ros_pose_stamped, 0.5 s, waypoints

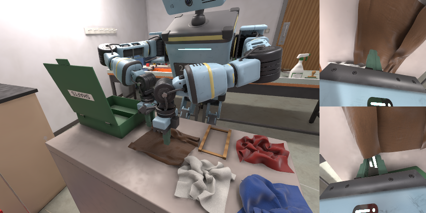R 434 -121 34, 0 3 -100, 100 -8 0, 24. L 546 22 51, 0 1 -100, -100 1 0, 0. Base. Camera 946 226 420, -78 -44 -44, -47 88 -5
right_pose: {position: {x: 0.4338, y: -0.1207, z: 0.0335}, orientation: {x: -0.734, y: -0.679, z: -0.011, w: 0.011}}
right_gripper: {position: 0.0242}
left_pose: {position: {x: 0.5460, y: 0.0225, z: 0.0507}, orientation: {x: -0.704, y: 0.710, z: 0.002, w: 0.001}}
left_gripper: {position: 0.0000}
base: {forward: 0.0000, left: 0.0000, turn_left: 0.000}

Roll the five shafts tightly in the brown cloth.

right_pose: {position: {x: 0.4257, y: -0.1201, z: 0.0314}, orientation: {x: -0.732, y: -0.681, z: -0.012, w: 0.013}}
right_gripper: {position: 0.0144}
left_pose: {position: {x: 0.5458, y: 0.0225, z: 0.0514}, orientation: {x: -0.702, y: 0.712, z: 0.000, w: 0.000}}
